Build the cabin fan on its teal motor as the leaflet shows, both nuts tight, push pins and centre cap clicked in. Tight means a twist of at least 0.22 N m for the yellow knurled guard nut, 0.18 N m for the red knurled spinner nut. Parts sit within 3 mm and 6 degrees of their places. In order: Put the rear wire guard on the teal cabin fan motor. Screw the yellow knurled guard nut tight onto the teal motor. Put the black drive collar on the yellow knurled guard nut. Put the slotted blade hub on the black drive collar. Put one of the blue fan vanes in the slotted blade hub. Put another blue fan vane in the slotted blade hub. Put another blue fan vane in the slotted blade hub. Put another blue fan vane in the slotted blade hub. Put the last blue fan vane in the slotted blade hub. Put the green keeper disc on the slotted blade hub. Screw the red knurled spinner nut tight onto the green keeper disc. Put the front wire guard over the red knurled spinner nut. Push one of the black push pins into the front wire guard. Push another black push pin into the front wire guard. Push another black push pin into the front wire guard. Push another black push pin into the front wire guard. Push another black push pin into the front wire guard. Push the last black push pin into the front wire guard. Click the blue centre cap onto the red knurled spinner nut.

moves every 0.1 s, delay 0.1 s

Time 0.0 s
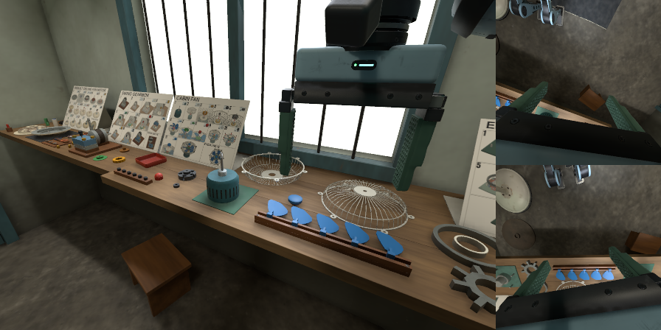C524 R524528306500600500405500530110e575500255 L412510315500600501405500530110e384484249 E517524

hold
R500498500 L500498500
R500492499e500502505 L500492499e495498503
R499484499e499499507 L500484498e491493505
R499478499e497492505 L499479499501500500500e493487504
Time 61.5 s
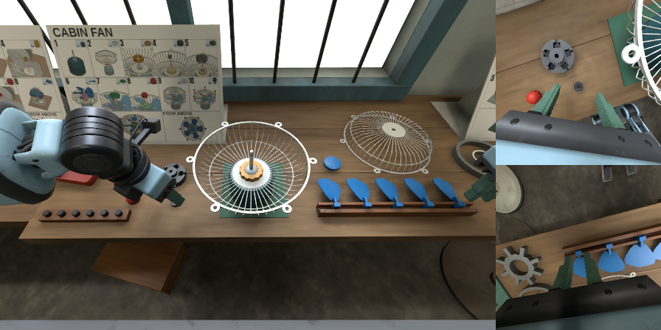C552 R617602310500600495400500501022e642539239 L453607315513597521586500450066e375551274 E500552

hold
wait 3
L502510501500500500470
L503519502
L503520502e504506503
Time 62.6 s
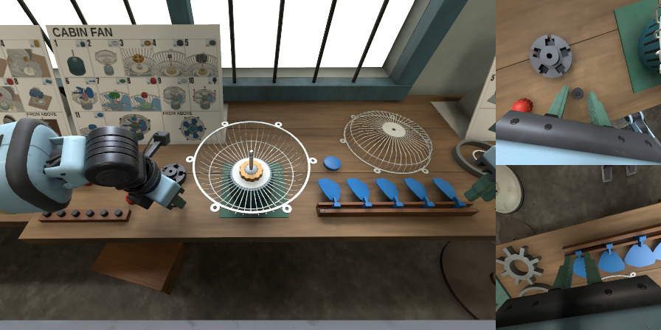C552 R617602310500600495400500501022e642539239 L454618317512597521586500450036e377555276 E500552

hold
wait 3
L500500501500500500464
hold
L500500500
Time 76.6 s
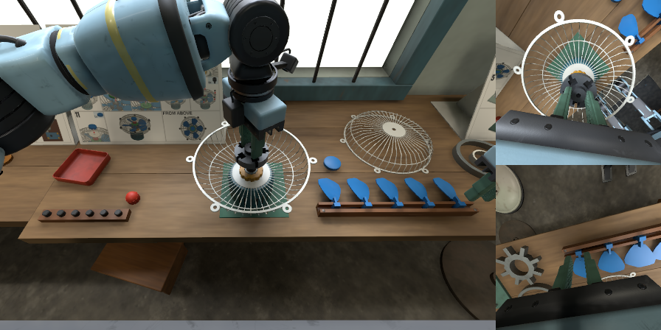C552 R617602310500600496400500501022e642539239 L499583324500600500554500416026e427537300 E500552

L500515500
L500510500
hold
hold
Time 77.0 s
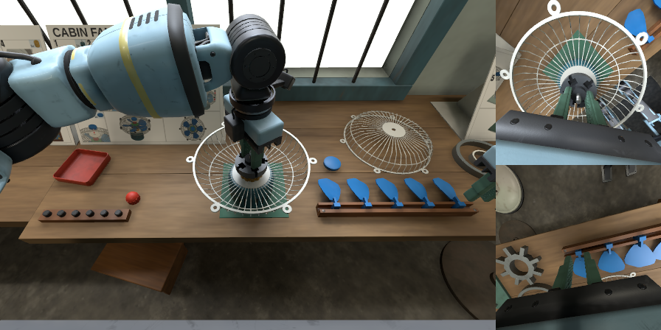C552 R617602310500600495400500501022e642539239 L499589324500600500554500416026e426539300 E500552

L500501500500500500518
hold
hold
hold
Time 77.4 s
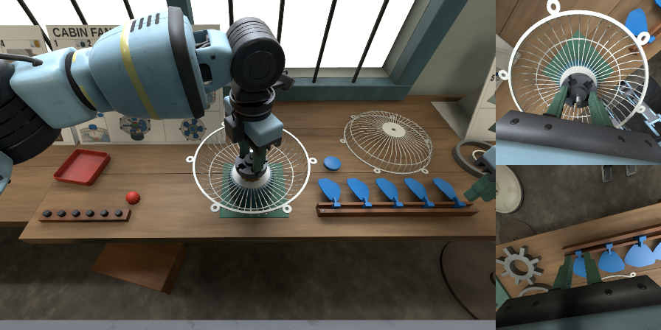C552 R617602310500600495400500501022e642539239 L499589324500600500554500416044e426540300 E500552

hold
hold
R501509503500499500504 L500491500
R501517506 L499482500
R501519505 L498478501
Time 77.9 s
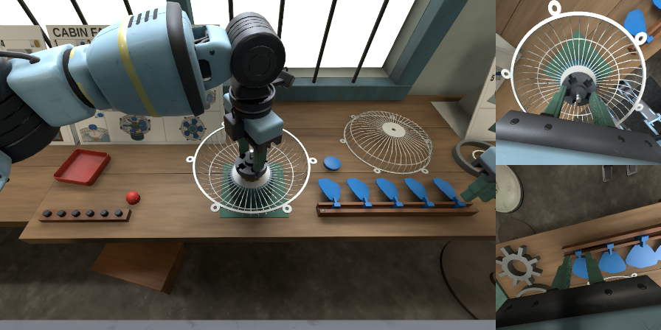C552 R617606311500600495400500500026e641540241 L499585324500600500554500416044e426538300 E500552

R500516503 L494479501500498500500
R500514501 L484482500501495500500
R500513499 L472486499501492499500
R500508499 L459495499501488499500e461498492
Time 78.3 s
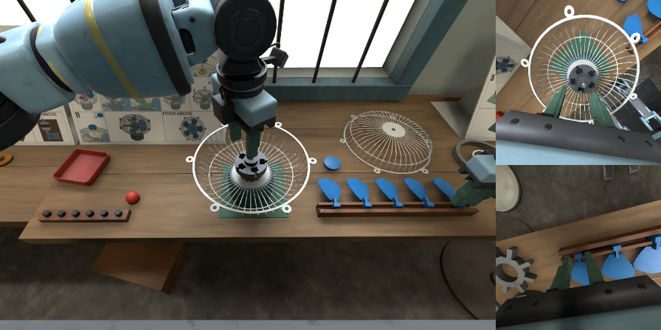C552 R617612312500600495400500500026e641541242 L494578324500600501558501419044e423535300 E500552

L449504500502485500500e452499487
L443509500502483500500
L440511499502482499500
L440512499502482500500
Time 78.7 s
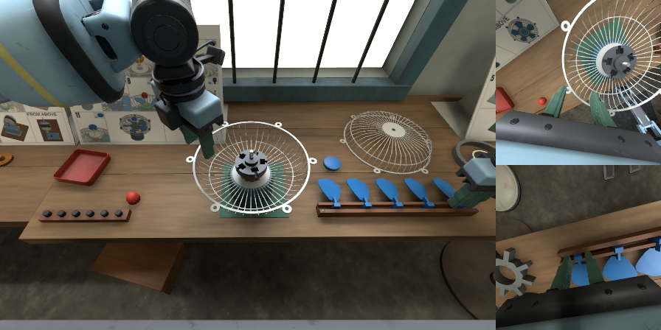C552 R617613312500600495400500500026e641541242 L467580324501600505578502438044e397536292 E500552

L440511500502482500500e453506471
L440511500503483500500e455504467
L439511499503483500500e458504464
L440511499502483500500
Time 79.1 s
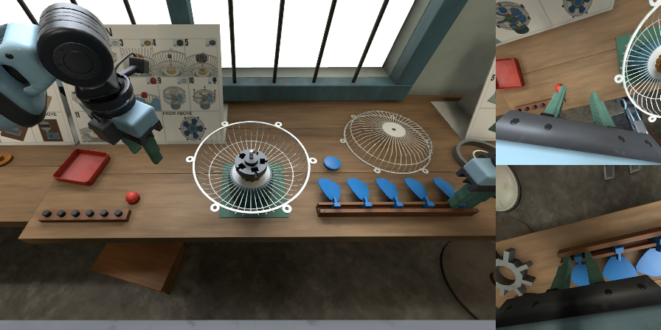C552 R617613312500600495400500500026e641541242 L444585324500600509591504458044e381538281 E500552

L440512500502482500500
L439511500503482501500
L440511499503482501500
L440511499503482500500
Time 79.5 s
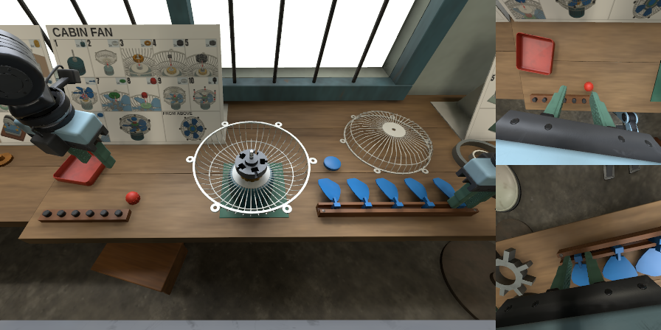C552 R617613312500600495400500500026e641541242 L414590323496599513599505488044e363541260 E500552

L439511500503482500500
L439510500503483500500
L439511500503482500500e488497471
L440511499502482500500
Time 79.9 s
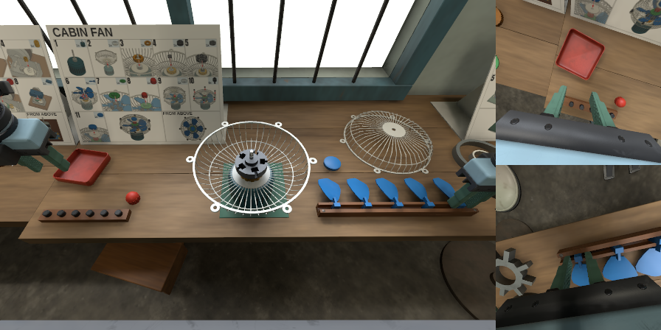C552 R617613311500600495400500500026e641541242 L386595323493599516599505516044e356542245 E500552

L440510499503483500500
L439511499503482500500
R500500500500499500500 L439511500503482500500
L438511500503482501500
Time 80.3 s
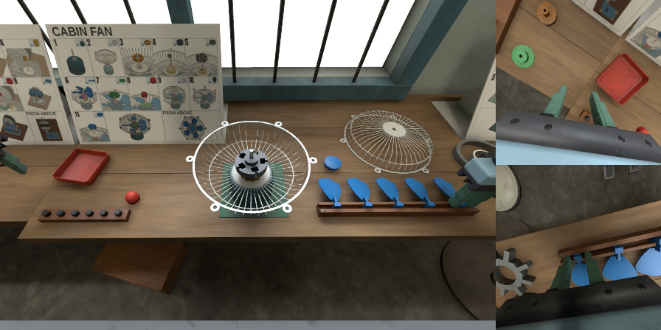C552 R617612311500600496400500499026e641541242 L359600322489598517591503542044e354542237 E500552

L440511499503483501500
L441511499503483500500
L444511499503484500500
L457508500502487501500
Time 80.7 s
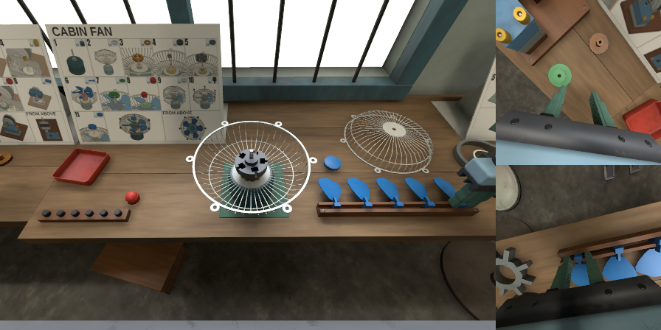C552 R617612311500600496400500499026e641541242 L336604321485597517578501562044e354543236 E500552

L471505500501491501500
L486502501501496500500
hold
hold
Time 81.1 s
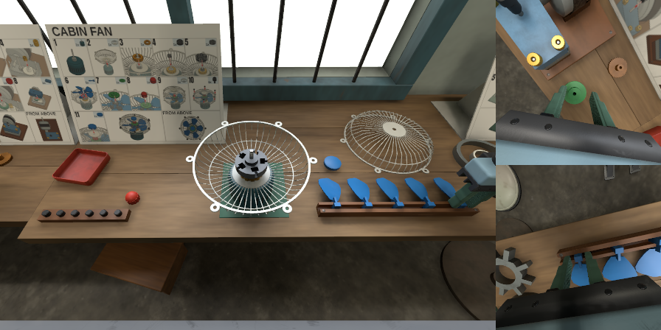C552 R617612311500600496400500499026e641541242 L325606321483597518571499570044e354544238 E500552

hold
hold
R500500500500500500474
hold
hold
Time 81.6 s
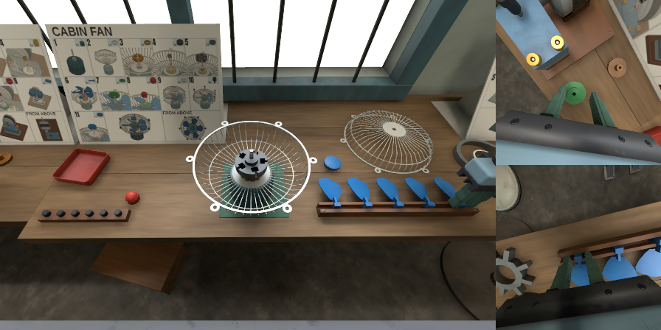C552 R617612311500600496400500499015e641541242 L325606321483597518571500570044e354544238 E500552

hold
hold
hold
R500492500
R499483500500501500500
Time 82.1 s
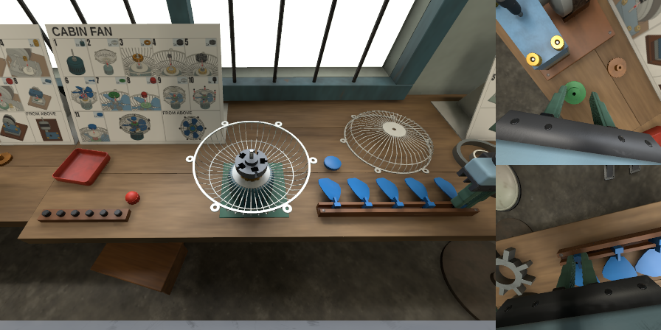C552 R617611311500600496400500499013e641541242 L325606321483597518571500570044e354544238 E500552

R498477500500502500500
R494475501500506500500
R483477502500516500500
R471480503500526499500e497492511
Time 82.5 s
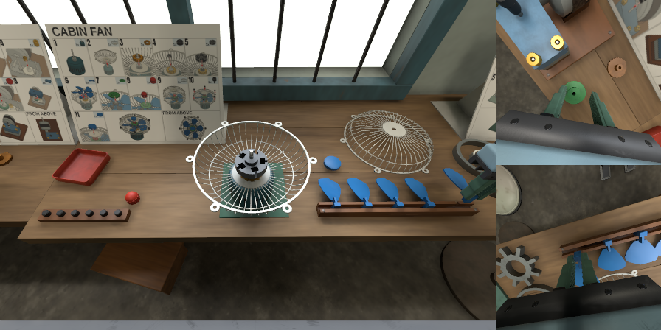C552 R615602312499600496400500507013e641540241 L325606321483597518571500570044e354544238 E500552

R463483503500534499500e495491515 L500501500
R459487503500539500500
R457489503500541500500
R456489504500542500500
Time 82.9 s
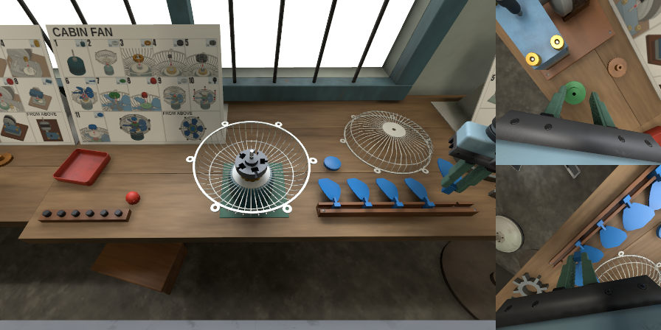C552 R596595313498600497422501563013e638537249 L325606321483597518571500570044e354544238 E500552

R456489504501542500500
R456489504501542500500e488491524
R457489503500542500500e486489526
R457488503500542500500e483490526
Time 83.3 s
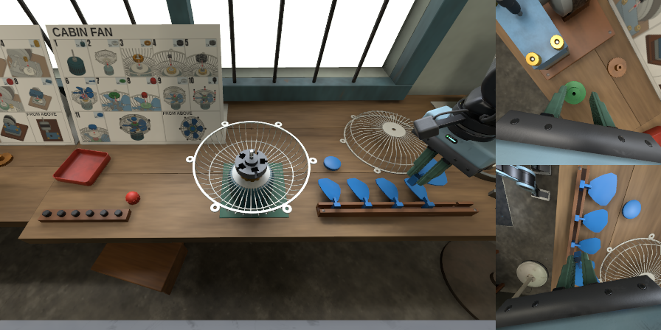C552 R579590314498600499468500595013e635534257 L325606321483597518571500570044e354544238 E500552

R455488504501543499500e481491528
R455488504501544499500e477489529
R455489503500544500500e474488529
R455489503500544500500e472487528
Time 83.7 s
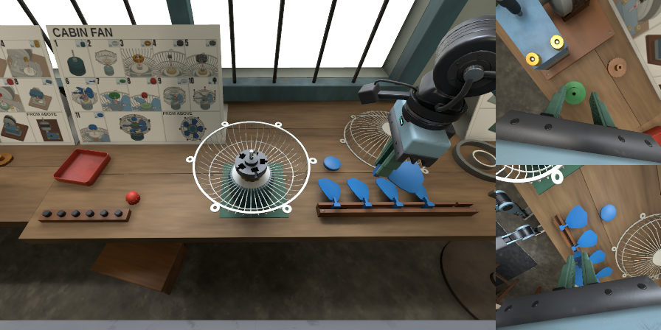C552 R557585316498600501540500592013e623528273 L325606321483597518571500570044e354544238 E500552

R454488504500545500500e468485528
R453487504500546500500e465486527
R452488504500546500500e463486525
R451489503500548500500e460485523
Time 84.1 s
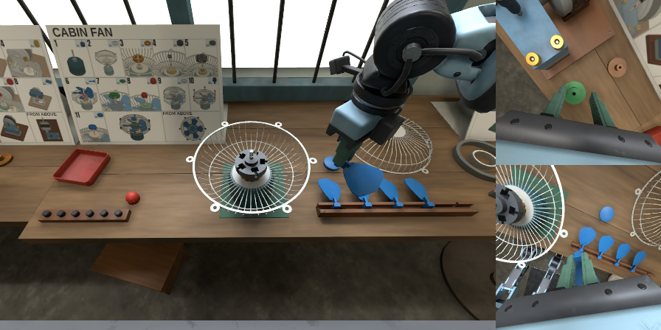C552 R536579317499600501589500545013e607522285 L325606321483597518571500570044e354544238 E500552

R450489504500549500500e456484521
R450491503500549500500e454485518
R448492504500550500500e452485515
R448493504500550501500e451487512
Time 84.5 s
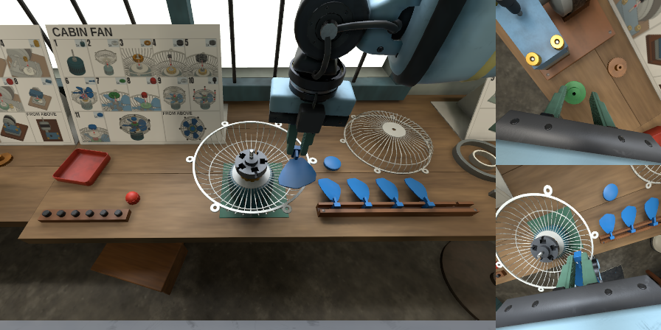C552 R517575318501600501598500481013e592517291 L325606321483597518571500570044e354544238 E500552

R454496503500545501500
R461500502500539500500
R472508502500528500500
R483516502500516501500
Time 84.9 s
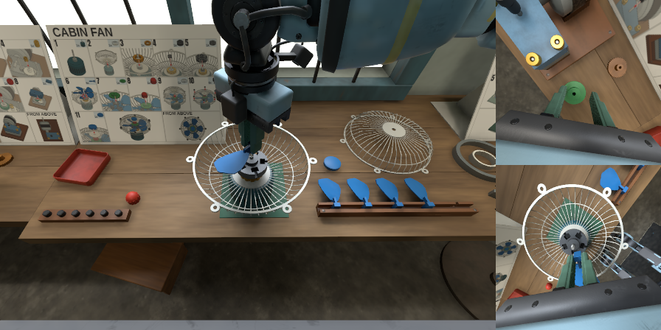C552 R496576320501600500565499424013e569513296 L325606321483597518571500570044e354544238 E500552

R492520501500509501500
R497520500
R499514500500501500500
hold
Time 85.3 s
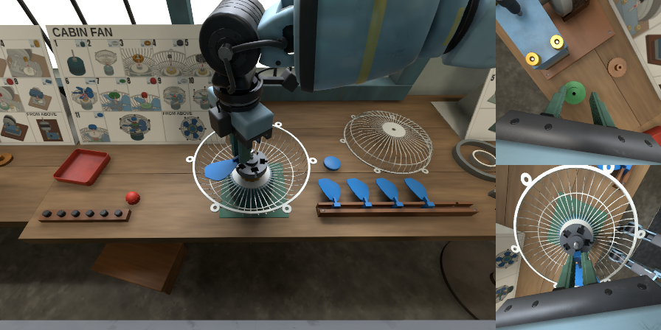C552 R494584320500600500558500419013e567517297 L325606321483597518571500570044e354544238 E500552

hold
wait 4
R500501499
R500503499500500499500
R501504499
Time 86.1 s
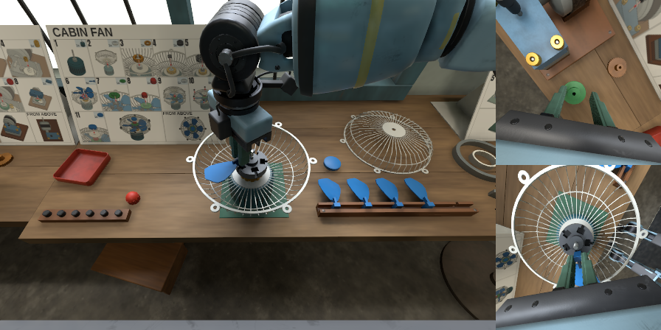C552 R494584320501600500558500419013e567517298 L325606321483597518571500570044e354544238 E500552

R500505499
R500505499
R500505500
R500505500
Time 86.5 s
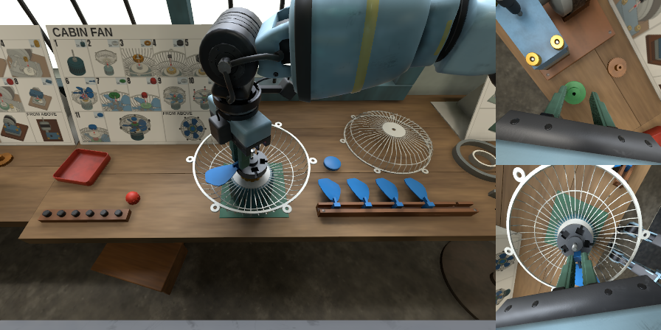C552 R494586319501600500558499419013e567518298 L325606321483597518571500570044e354544238 E500552

R500506500
R500506500
R500505500
R500504500501500500500
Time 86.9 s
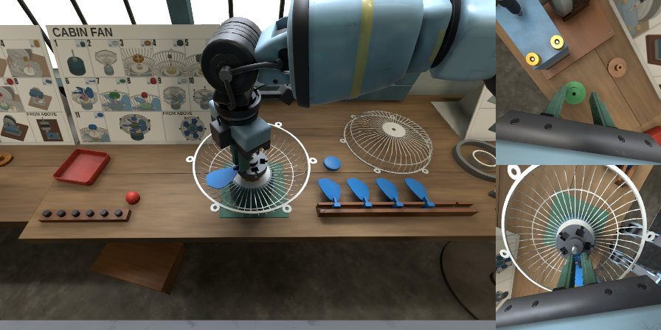C552 R494589319501600500558499419013e567519298 L325606321483597518571500570044e354544238 E500552

hold
hold
R500501500500500500510 L500500500
R500501500500500500508
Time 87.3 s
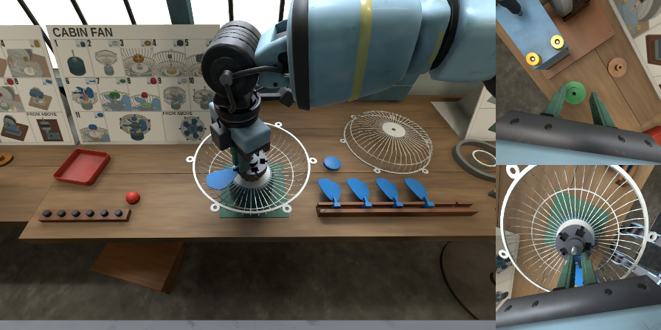C552 R494589319501600501558500419019e567519298 L325606321483597518571500570044e354544238 E500552

hold
hold
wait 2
R500491500
R500482500
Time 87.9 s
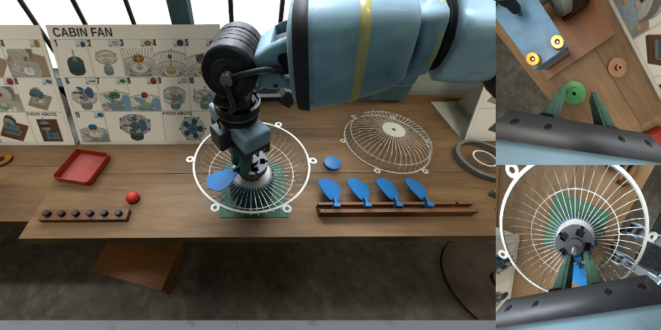C552 R494588319501600501558500419021e567518298 L325606321483597518571500570044e354544238 E500552

R501478500500498500500
R504479499499495500500
R512481499500487500500
R521485499500476500500
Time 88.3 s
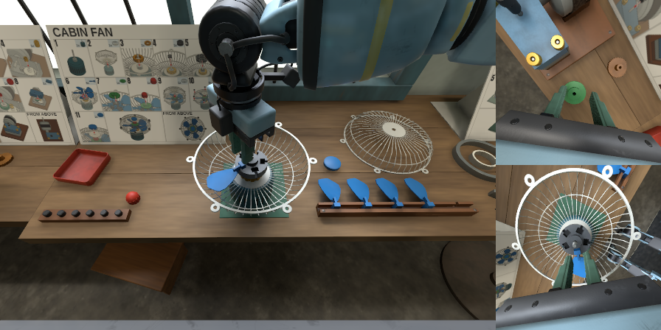C552 R497579319501600501566500425021e570514297 L325606321483597518571500570044e354544238 E500552

R531493498500465500500e531500495
R539500497500457499500e538503493
R543504497500453499500e542507491
R544506497500452500500
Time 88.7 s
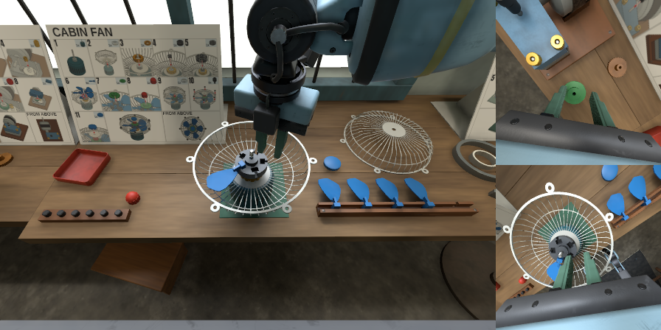C552 R512577318501600502597500477021e586516294 L325606321483597518571500570044e354544238 E500552

R543508497500452500500
R543509497500451500500
R544510497500451500500
R544511496500451500500e538512479
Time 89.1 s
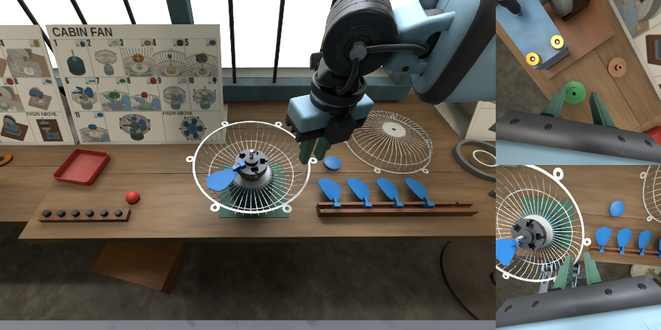C552 R532581317499600502587500549021e604523287 L325606321483597518571500570044e354544238 E500552

R542512496500452500500
R541512497500453500500
R541512497499453500500
R541512497499453500500e528512475
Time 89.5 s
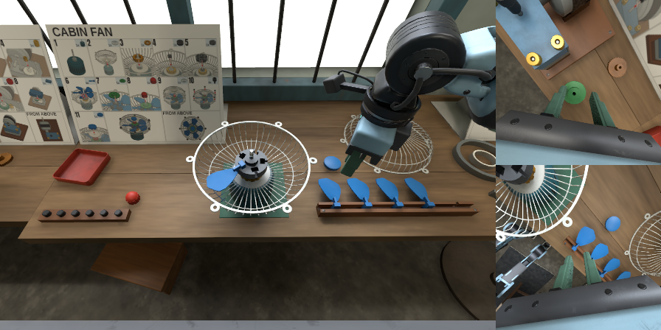C552 R548586316497600501541500591021e616527279 L325606321483597518571500570044e354544238 E500552

R540512497500455501500e525509475
R540513496500455501500e523509474
R540513496500455500500
R540512497500455500500
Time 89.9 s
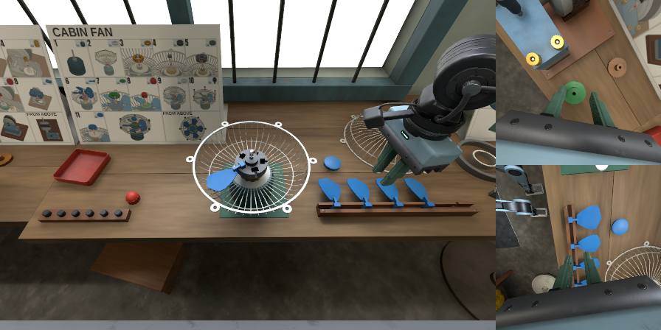C552 R568592314497600499465500594021e630533265 L325606321483597518571500570044e354544238 E500552

R539511497499456500500
R540512496499456500500
R540512497500456500500e513504477
R540512497500456500500e511503478
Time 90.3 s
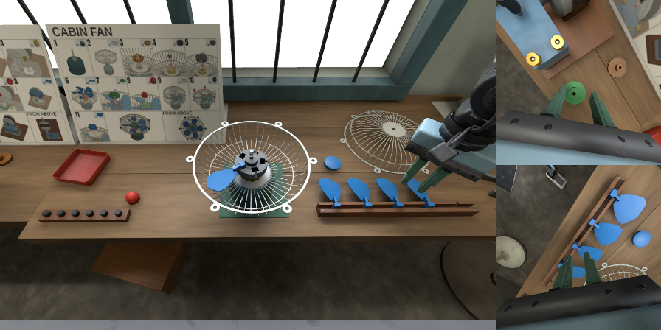C552 R584596313498600496419500558021e635536257 L325606321483597518571500570044e354544238 E500552

R537510497500458500500e509503481
R530509498500466500500
R519506499500478500500
R510503499500489500500
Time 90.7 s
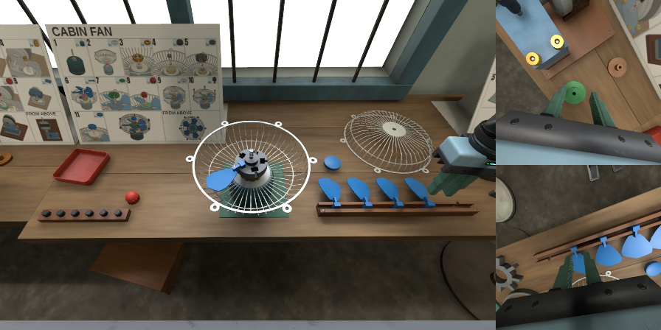C552 R599601312500600496400500504021e639538248 L325606321483597518571500570044e354544238 E500552

hold
hold
hold
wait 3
R499509500499499500505
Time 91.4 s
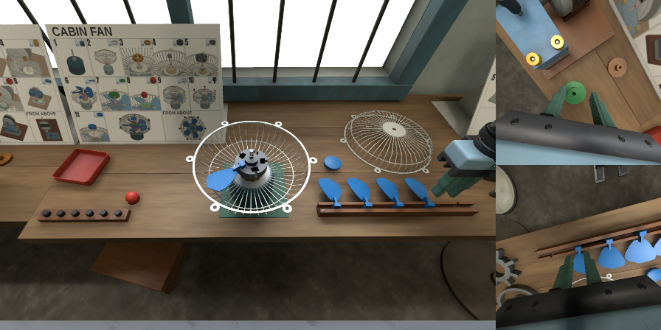C552 R600601312500600496400500501021e639538247 L325606321483597518571500570044e354544238 E500552

R499518500499498500500
R500520500500498500500
R501517499
R500515499
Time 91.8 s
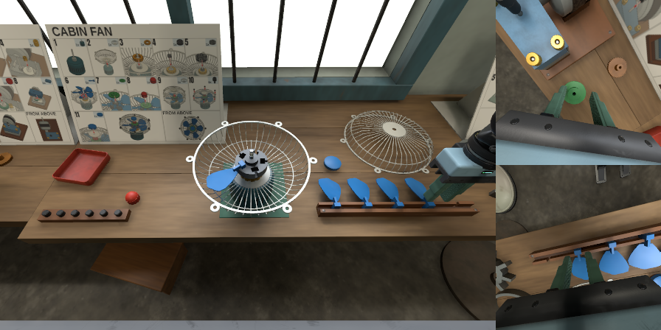C552 R600607312500600495400500499026e639540249 L325606321483597518571500570044e354544238 E500552

R500513499
R500508500
hold
hold
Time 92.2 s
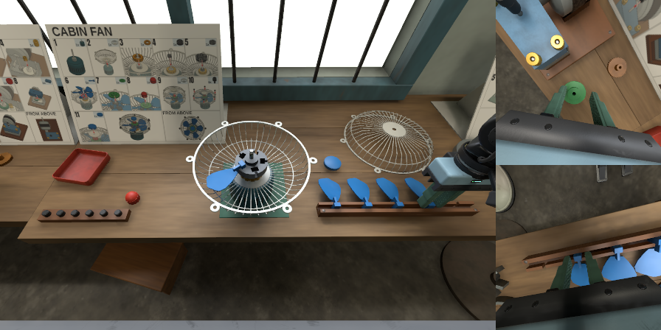C552 R600612311500600495400500499026e639541249 L325606321483597518571500570044e354544238 E500552

hold
hold
R500500500500500500474
hold
hold
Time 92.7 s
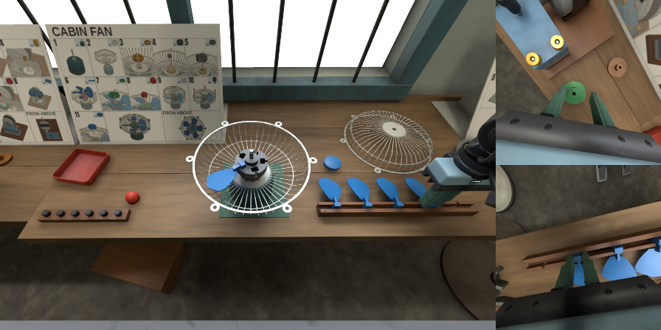C552 R600612311500600495400500499013e639541249 L325606321483597518571500570044e354544238 E500552

hold
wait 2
R500491500
R500482500
R498477500500502500500
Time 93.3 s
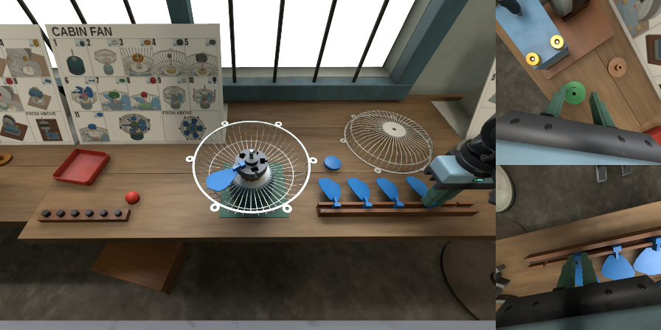C552 R600610311500600495400500499013e639541249 L325606321483597518571500570044e354544238 E500552

R493476500500505500500
R482476501500514500500
R470477502500524499500e493490516
R460479503500533499500e489489523
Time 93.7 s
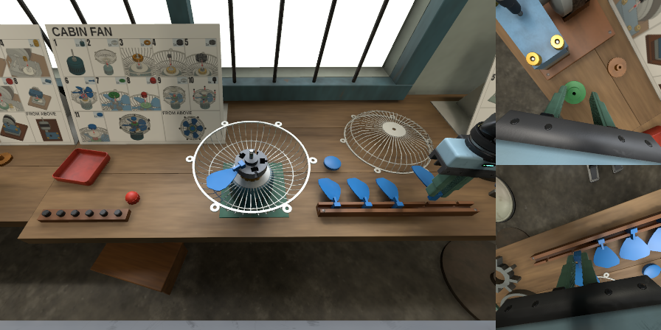C552 R594599312499600496401500515013e638539249 L325606321483597518571500570044e354544238 E500552

R454483503501538500500e487491525
R451485503501540500500e484491528
R451484503501541500500
R451484503500541500500
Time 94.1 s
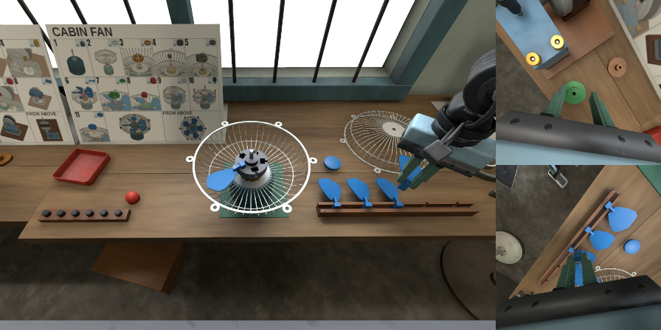C552 R571591313498600498430501572013e631533263 L325606321483597518571500570044e354544238 E500552

R450484504500542500500
R449484504501543500500e471484531
R449484503501544499500
R449483503500543499500
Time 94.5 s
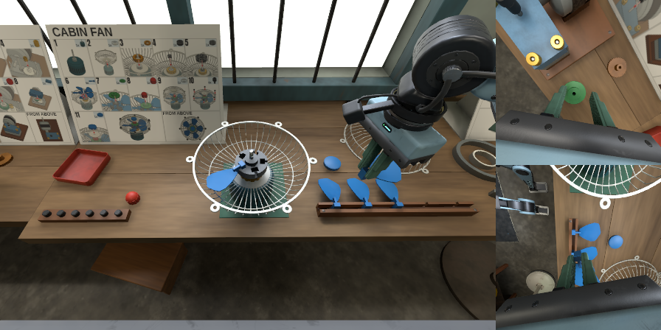C552 R552585314498600500480500598013e622529274 L325606321483597518571500570044e354544238 E500552

R448484503500544500500
R446484503501546500500e458481525
R444485503500547499500e453479523
R444487503500548499500e448482521
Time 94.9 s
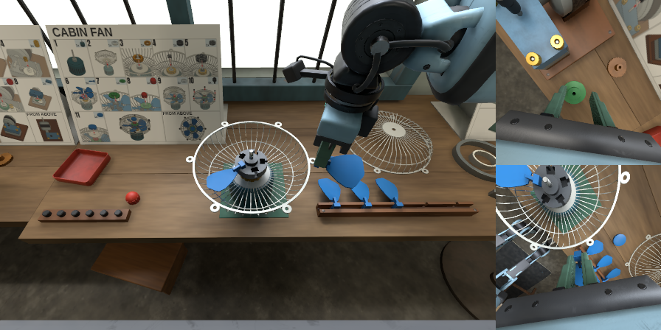C552 R525577315499600500554500584013e598519289 L325606321483597518571500570044e354544238 E500552

R447491503500546500500e452486516
R454496503500539500500e457489511
R465504502500530500500
R478512501500519500500
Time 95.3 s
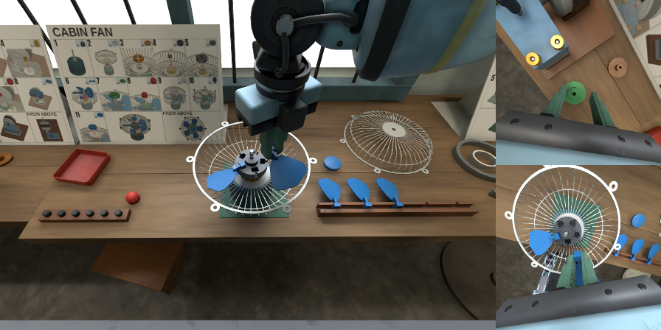C552 R506575316500600500590500544013e582515294 L325606321483597518571500570044e354544238 E500552

R488518501500511500500
R494520501501505500500
R498516500501502500500
R500508499
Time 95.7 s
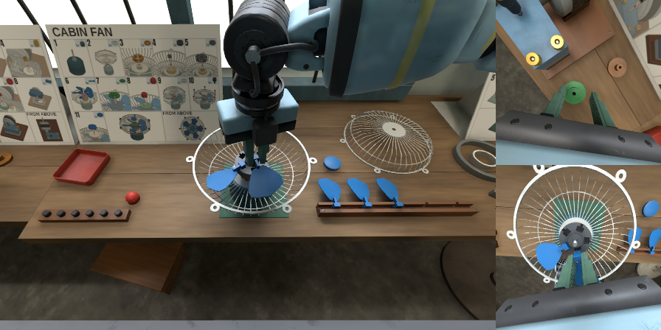C552 R501583316500600500596499530013e575518297 L325606321483597518571500570044e354544238 E500552

hold
hold
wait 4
R500501500
R500503501500500501500
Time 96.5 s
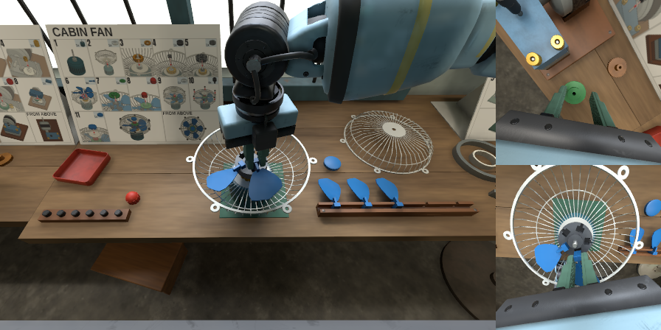C552 R501583316500600500596500530013e575518297 L325606321483597518571500570044e354544238 E500552

R500505501
R500505501
R500505500501500500500
R500505500
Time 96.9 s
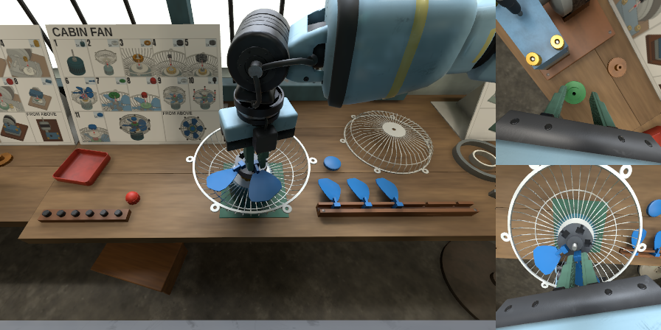C552 R501585317500600501596500530013e576519297 L325606321483597518571500570044e354544238 E500552

R500506500
R500506500
R500505500
R500505500
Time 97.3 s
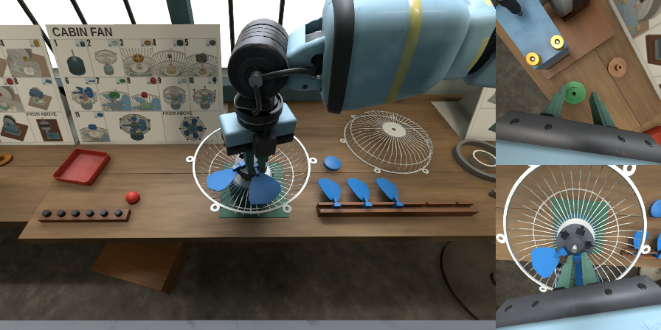C552 R501588317499600501596500530013e576520297 L325606321483597518571500570044e354544238 E500552

R500504500
R500502500
hold
hold
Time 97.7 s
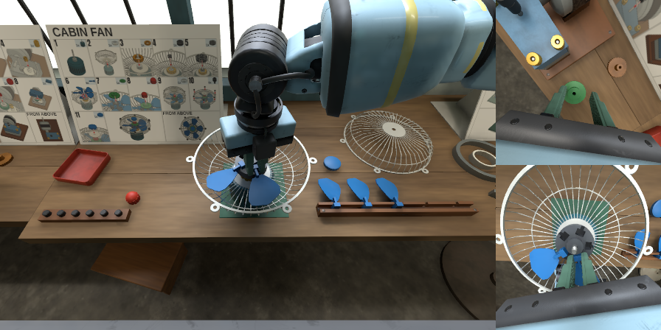C552 R501589317500600501596500530013e575521298 L325606321483597518571500570044e354544238 E500552

R500501500500500500510
R500501500500500500508
hold
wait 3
R500492500
